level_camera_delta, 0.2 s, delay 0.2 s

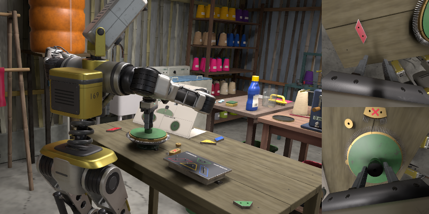R -35 425 1448, 0 100 0, -32 0 -95, 46. L -259 402 1576, 0 100 0, 31 0 -95, 42. Base. Camera 534, 1 22 97, 100 -6 0

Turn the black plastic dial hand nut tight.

R500500500500420500500 B500500500
